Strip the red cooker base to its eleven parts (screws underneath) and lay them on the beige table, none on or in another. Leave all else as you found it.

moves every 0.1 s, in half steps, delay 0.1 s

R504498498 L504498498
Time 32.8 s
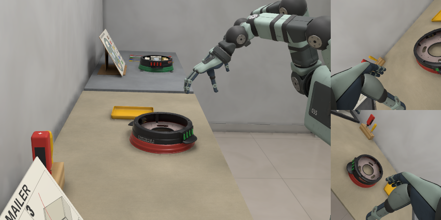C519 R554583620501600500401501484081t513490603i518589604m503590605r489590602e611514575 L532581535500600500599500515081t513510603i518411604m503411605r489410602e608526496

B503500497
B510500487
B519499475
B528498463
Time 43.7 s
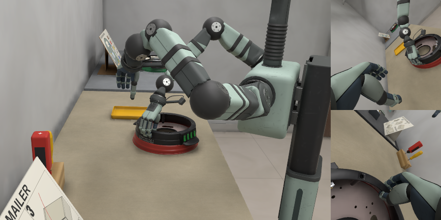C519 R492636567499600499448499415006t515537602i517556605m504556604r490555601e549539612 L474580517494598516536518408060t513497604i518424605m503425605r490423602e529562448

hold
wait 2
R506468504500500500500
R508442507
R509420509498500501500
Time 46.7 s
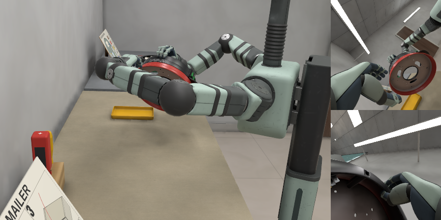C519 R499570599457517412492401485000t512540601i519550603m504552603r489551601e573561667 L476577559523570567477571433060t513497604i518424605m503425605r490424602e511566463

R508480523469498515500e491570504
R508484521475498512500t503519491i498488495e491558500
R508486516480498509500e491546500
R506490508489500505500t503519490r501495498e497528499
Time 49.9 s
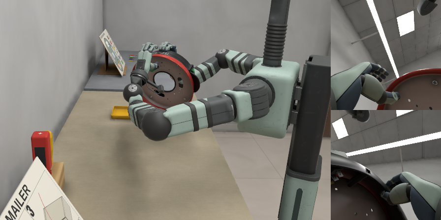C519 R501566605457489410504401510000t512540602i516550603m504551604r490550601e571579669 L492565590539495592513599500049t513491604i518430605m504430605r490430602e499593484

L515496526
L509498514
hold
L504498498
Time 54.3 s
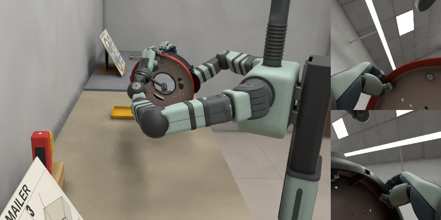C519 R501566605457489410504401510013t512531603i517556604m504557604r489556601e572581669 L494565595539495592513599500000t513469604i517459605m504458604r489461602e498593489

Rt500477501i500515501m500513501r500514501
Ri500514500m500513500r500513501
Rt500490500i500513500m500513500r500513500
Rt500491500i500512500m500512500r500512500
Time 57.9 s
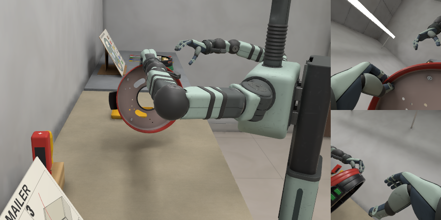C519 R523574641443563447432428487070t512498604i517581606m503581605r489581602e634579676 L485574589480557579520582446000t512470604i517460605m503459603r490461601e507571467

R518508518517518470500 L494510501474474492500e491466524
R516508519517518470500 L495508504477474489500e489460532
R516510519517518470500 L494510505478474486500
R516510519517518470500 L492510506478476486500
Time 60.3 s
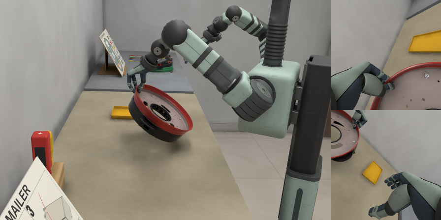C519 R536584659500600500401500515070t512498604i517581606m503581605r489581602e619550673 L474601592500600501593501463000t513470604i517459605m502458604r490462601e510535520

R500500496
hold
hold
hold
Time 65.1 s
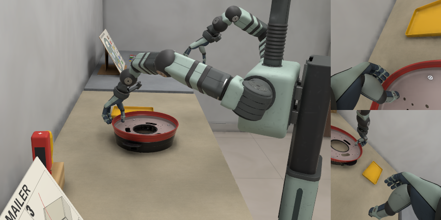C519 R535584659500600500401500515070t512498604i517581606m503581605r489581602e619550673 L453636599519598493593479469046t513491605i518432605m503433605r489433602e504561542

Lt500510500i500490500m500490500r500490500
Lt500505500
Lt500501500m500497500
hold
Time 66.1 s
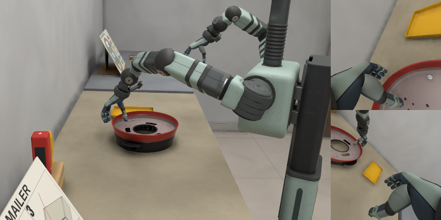C519 R535584660500600500401500515070t512498604i517581606m503581605r489581602e619550673 L453633599513599495592486464070t512502605i518419605m503420605r489419603e503558537

L506450493515520526500
L506440493514520524500
L503428492510518522500
L501416488507512514500
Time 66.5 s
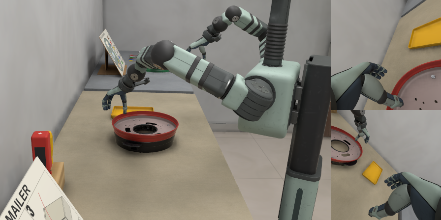C519 R535584659500600500401500515070t512498604i517581606m503581605r489581602e619550673 L453622598496600503587505451070t512502605i518419605m503420605r489419603e502552526

L500406482
L497404470501498502500
L493408457500494500500
L487428435499488498500e512474461
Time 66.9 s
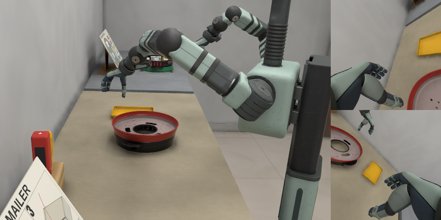C519 R536584659500600500401500515070t512498604i517581606m503581605r489581602e619550673 L452602594491599506585511449070t512502605i518419605m503420605r489419603e505541519

L482450416498482496500
L481472403500478496500
L479482399500476496500
L478488398498476496500
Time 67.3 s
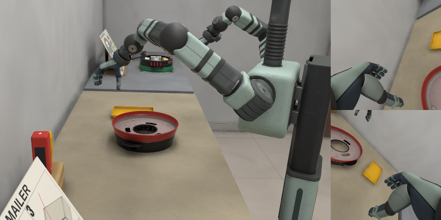C519 R535584659500600500401500515070t512498604i517581606m503581605r489581602e619550673 L448593575493600504592509462070t512502605i518419605m503420605r489419603e508536507

L479488399498476496500
L479488399498476496500
L479488399498478496500e506506453
L481488399498478496500e505510455
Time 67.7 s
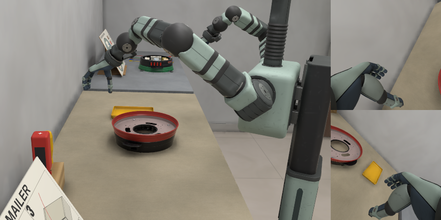C519 R535584659500600500401500515070t512498604i517581606m503581605r489581602e619550673 L443590553495600502598505479070t512502605i518419605m503420605r489419603e510535496

L479488399500476496500
L479488399498476496500
L479488399499476498500e516496473
L479490399499478498500e517494474
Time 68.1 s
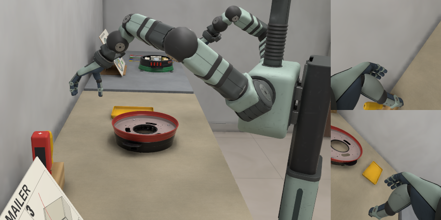C519 R535584659500600500401500515070t512498604i517581606m503581605r489581602e619550673 L438588531498600501600502497070t512502605i518419605m503420605r489419603e512537486

L481490399499480498500e510502475
L481492399499484498500
L479496399499488498500
L480500401499492498500
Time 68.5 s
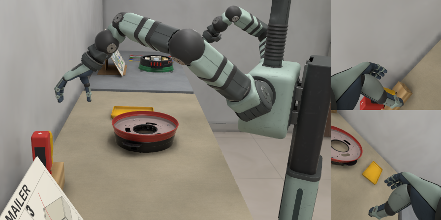C519 R535584659500600500401500515070t512498604i517581606m503581605r489581602e619550673 L433586509499600501599501510070t512502605i518419605m503420605r489419603e515537479

L480500401499494498500
L479502399
L480504401
L482504407
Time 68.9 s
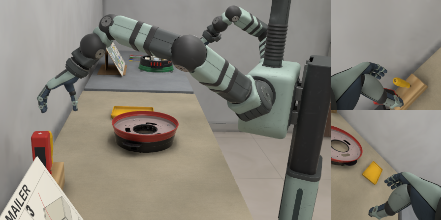C519 R535584659500600500401500515070t512498604i517581606m503581605r489581602e619550673 L428587487501600500599499514070t512502605i518419605m503420605r489419603e516540473

L484504415
L487504435
L494502459
L499498479
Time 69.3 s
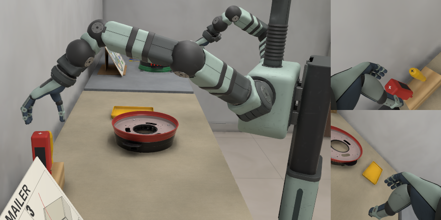C519 R535584659500600500401500515070t512498604i517581606m503581605r489581602e619550673 L424588470500600500599500514070t512502605i518419605m503420605r489419603e515543472

hold
hold
hold
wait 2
L504500503
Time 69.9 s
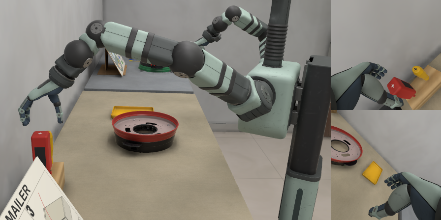C519 R535584659500600500401500515070t512498604i517581606m503581605r489581602e619550673 L424588468500600500599500514070t512502605i518419605m503420605r489419603e515544472

L504500505
L504500503
hold
hold
L495518489
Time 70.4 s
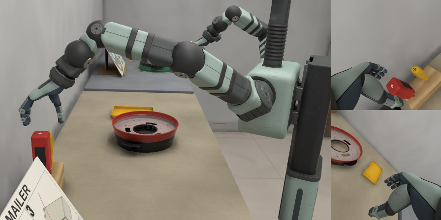C519 R535584659500600500401500515070t512498604i517581606m503581605r489581602e619550673 L424588469500600500599500514070t512502605i518419605m503420605r489419603e515544471

L486538480
L488552484
L494560492
L501560497501500502500
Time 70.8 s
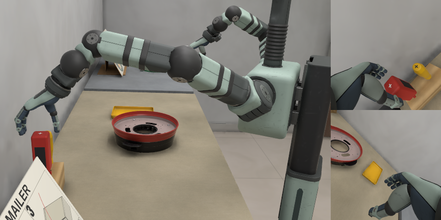C519 R535584659500600500401500515070t512498604i517581606m503581605r489581602e619550673 L421596466501600500599499514070t512502605i518419605m503420605r489419603e513547470

L504556498
L504542498
L503528501
L503514501
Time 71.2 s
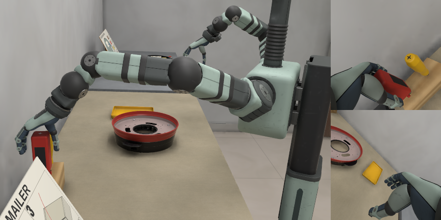C519 R535584659500600500401500515070t512498604i517581606m503581605r489581602e619550673 L421608466500600500599500514070t512502605i518419605m503420605r489419603e514553466

L503502501
hold
hold
hold
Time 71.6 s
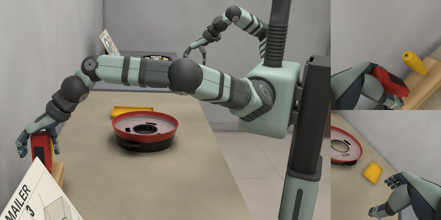C519 R535584659500600500401500515070t512498604i517581606m503581605r489581602e619550673 L421610466500600500599500514070t512502605i518419605m503420605r489419603e514553465

Lt500501500i500504500m500503500r500502500
Li500506500m500505500r500504500
Li500506500m500505500
Li500506500m500505500r500504500
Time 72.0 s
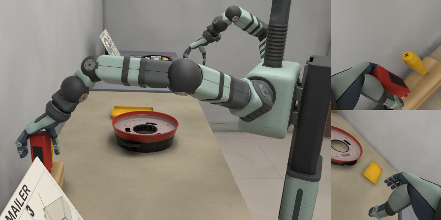C519 R535584659500600500401500515070t512498604i517581606m503581605r489581602e619550673 L421610466500600500599500514069t512503605i518422605m503422605r489421602e514553465

Li500506500m500505500r500504500
Li500506500m500505500r500504500
Li500506500m500505500r500504500
Li500505500m500505500r500504500
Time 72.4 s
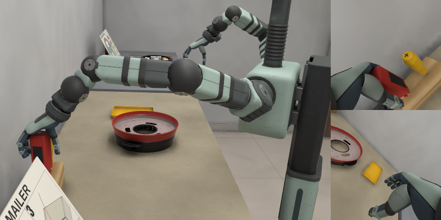C519 R535584659500600500401500515070t512498604i517581606m503581605r489581602e619550673 L421610466500600500599500514062t512503605i518430605m504428605r489426602e514553465

Li500505500m500505500r500505500
Lt501500500i500505500m500505500r500505500
Li500505500m500505500r500505500
Li500505500m500505500r500505500
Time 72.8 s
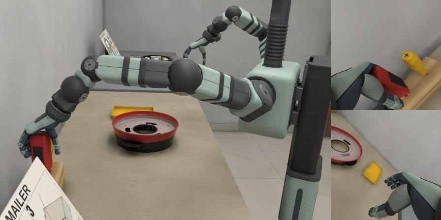C519 R535584659500600500401500515070t512498604i517581606m503581605r489581602e619550673 L421610466500600500599500514057t512504605i517436605m504434605r489431602e514553465

Li500504500m499500500r500505500
Lt500492501m500501499r500507500
Lt500491501r500506500
Lm500503499r500505500
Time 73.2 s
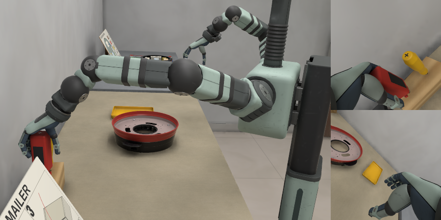C519 R535584659500600500401500515070t512498604i517581606m503581605r489581602e619550673 L421610466500600500599500514052t513501605i518438605m503435605r490438603e514553465

Li500505499m500504500
Lt500498500
hold
hold
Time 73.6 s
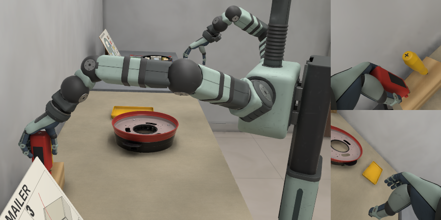C519 R535584659500600500401500515070t512498604i517581606m503581605r489581602e619550673 L421610466499600500599500514047t513496605i518439605m503436605r489441603e514553465

hold
hold
hold
hold
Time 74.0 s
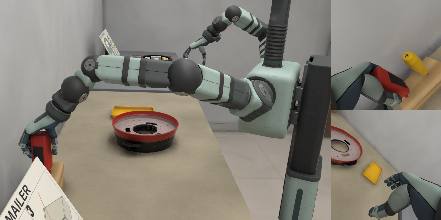C519 R535584659500600500401500515070t512498604i517581606m503581605r489581602e619550673 L421610466499600500599501514046t513497605i518439605m503436605r489441603e514553465

hold
hold
Lt500497500i500505499m500504499
Lt500494500i500508499m500506499r500503499
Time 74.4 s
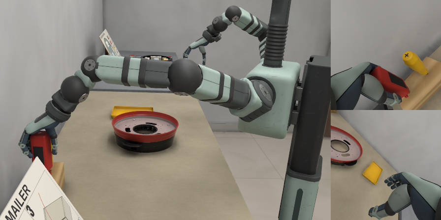C519 R535584659500600500401500515070t512498604i517581606m503581605r489581602e619550673 L421610466499600500599501514046t513497605i518439605m503436605r489441603e514553465

hold
hold
Lt500495500i499508498m500506498
hold
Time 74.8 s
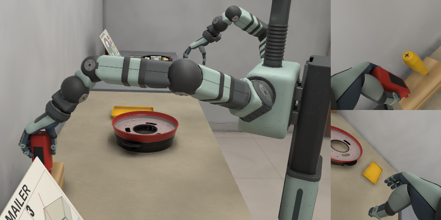C519 R535584659500600500401500515070t512498604i517581606m503581605r489581602e619550673 L421610466499600500599501514042t513493605i518440605m503437605r489443602e514553465

Lt500494500i499510497m501507498
Lt500493500r500502500
Lt500492500i500511497
hold
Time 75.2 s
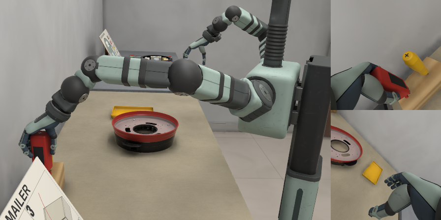C519 R535584659500600500401500515070t512498604i517581606m503581605r489581602e619550673 L421610466499600500599501514040t513492605i517441605m504438605r489443602e514553465

Lt499490500i500512497m500508498r501502500
hold
Lt500488499i500514496m500509497
hold
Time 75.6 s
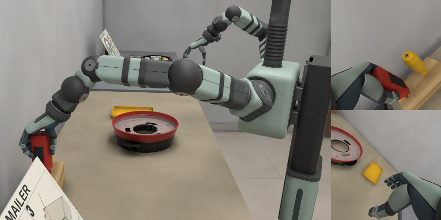C519 R535584659500600500401500515070t512498604i517581606m503581605r489581602e619550673 L421610466499600500599501514039t512491605i517441605m504438605r489443603e514553465

Lt500486499i499515496m500510497
hold
Lt501484499i499516495
Lt501483498i500517495m500510497
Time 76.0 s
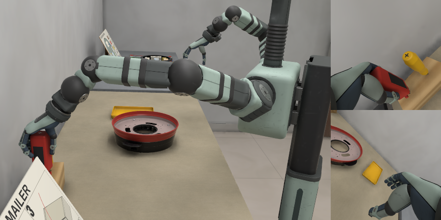C519 R535584659500600500401500515070t512498604i517581606m503581605r489581602e619550673 L421610466499600500599501514039t512490605i517441605m504438605r489443603e514553465

Lt501482498m500511497
hold
hold
hold
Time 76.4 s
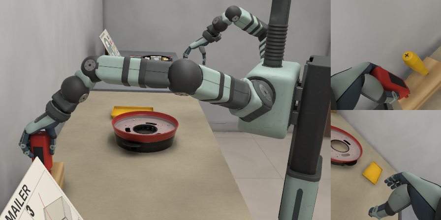C519 R535584659500600500401500515070t512498604i517581606m503581605r489581602e619550673 L421610466499600500599501514038t512490605i518441605m503438605r489443603e514553465

hold
hold
hold
hold
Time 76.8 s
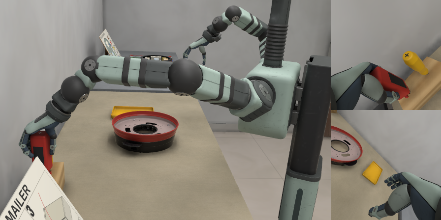C519 R535584659500600500401500515070t512498604i517581606m503581605r489581602e619550673 L421610466499600500599501514038t512490605i518441605m503438605r489443603e514553465

hold
hold
hold
hold
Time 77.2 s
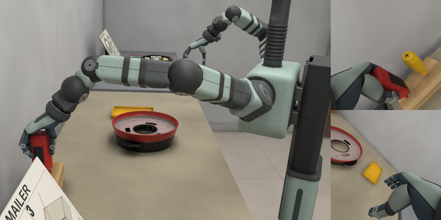C519 R535584659500600500401500515070t512498604i517581606m503581605r489581602e619550673 L421610466499600500599501514038t512490605i518441605m503438605r489443603e514553465

Lt502481498
hold
hold
hold
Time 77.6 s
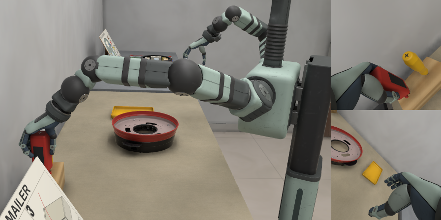C519 R535584659500600500401500515070t512498604i517581606m503581605r489581602e619550673 L421610466499600500599501514038t512490605i518441605m503438605r489443603e514553465

hold
hold
hold
hold
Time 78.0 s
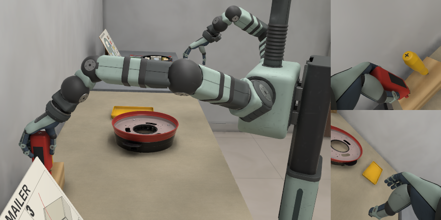C519 R535584659500600500401500515070t512498604i517581606m503581605r489581602e619550673 L421610466499600500599501514038t513490605i518441605m503438605r489443603e514553465

hold
hold
hold
hold
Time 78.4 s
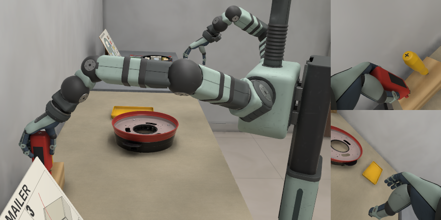C519 R535584659500600500401500515070t512498604i517581606m503581605r489581602e619550673 L421610466499600500599501514038t513490605i518441605m503438605r489443603e514553465

hold
hold
hold
hold
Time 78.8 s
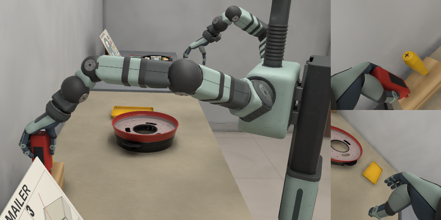C519 R535584659500600500401500515070t512498604i517581606m503581605r489581602e619550673 L421610466499600500599501514038t513490605i518441605m503438605r489443603e514553465

hold
Lt501486498i499514496m501508497
L504498500t500495500i500505499m500503499r500501500
Lt500501500i500499500m500499500r500499500
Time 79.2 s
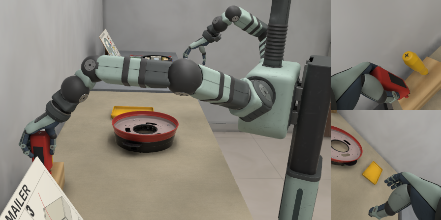C519 R535584659500600500401500515070t512498604i517581606m503581605r489581602e619550673 L421610466499600500599501514038t513490605i518441605m503438605r489443603e514553465

L503496501
L504492503t500501500r500499500
L505490502t500501500i500500499m499500500r500499500
L505488502t500503500i500498500m500498500r500497500
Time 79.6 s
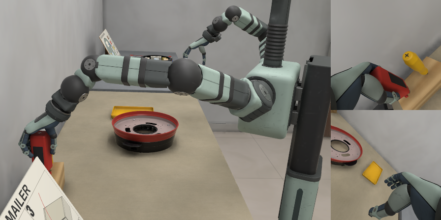C519 R535584659500600500401500515070t512498604i517581606m503581605r489581602e619550673 L421609466500600500599500514042t513491605i518438605m503436606r489442603e514553465

L504490503t500506500i500491500m500492500r500491499
Lt500508499i500487500m500489499r501484499
Li500487500m500489500r501484499
L502498499t500503500m500494500r500489500
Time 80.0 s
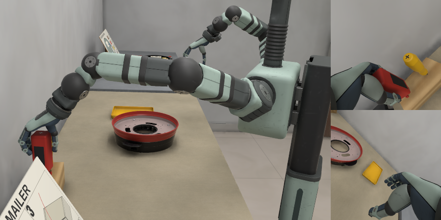C519 R535584659500600500401500515070t512498604i517581606m503581605r489581602e619550673 L422608466500600500599500514054t512496605i518431605m503429606r489434602e514552466

Lt500499500
Lt500497500i500503500m500502500r500503500
Lt500495500i500505500m500505500r500505500
Lt500495500
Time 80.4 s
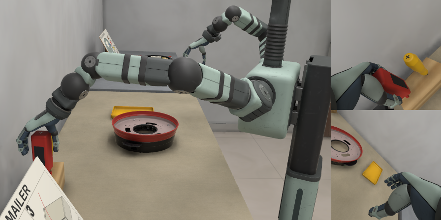C519 R535584659500600500401500515070t512498604i517581606m503581605r489581602e619550673 L421608466500600500599500514062t512498604i518424605m503424606r489424602e514552466

Lt500494500i500505500m500505500r500505500
Lt500495500i500505500m500505500r500505500
Lt500495500i500505500m500505500r500505500
Lt500495500i500505500m500505500r500505500
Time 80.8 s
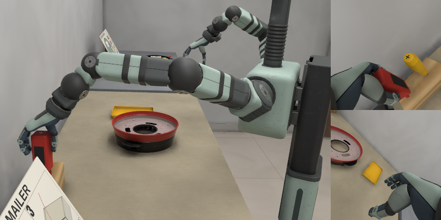C519 R535584659500600500401500515070t512498604i517581606m503581605r489581602e619550673 L421608466500600500599500514050t512492604i518430605m503430606r490430602e514552466

Lt500495500i500505500m500505500r500505500
Lt500496500i500505500m500506500r500505500
Lt500501500i500505500m500501500r500505500
Li500505500r500505500
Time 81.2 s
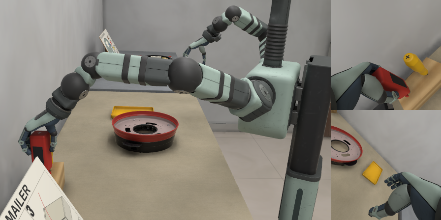C519 R535584659500600500401500515070t512498604i517581606m503581605r489581602e619550673 L421608466500600500599500514041t512489604i518436605m503434606r490436602e514552466

Lt500495500i500502500m500502499r500505500
Lt501482498i499506499m500506499r500503500
Lt502475495i499509498m500507498
Lt502477496r500503499
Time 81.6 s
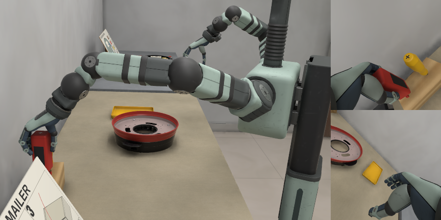C519 R535584659500600500401500515070t512498604i517581606m503581605r489581602e619550673 L421608466500600500599500514040t512489605i518439605m503436605r489440603e514552466

Lt501478495i500512497m500508498
hold
hold
L503472501m501508498
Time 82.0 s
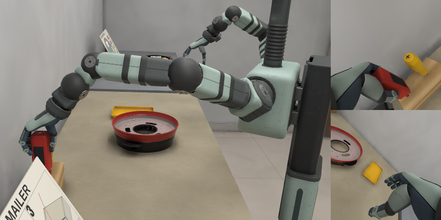C519 R535584659500600500401500515070t512498604i517581606m503581605r489581602e619550673 L421608466500600500599500514038t513487604i518439605m503436605r489440602e514552466

L503444501
L504422503t500477495e493474528
L506410504t501474494i499514497m500509498e490470536
L512404506t501471492i499515496m500510497r501503499
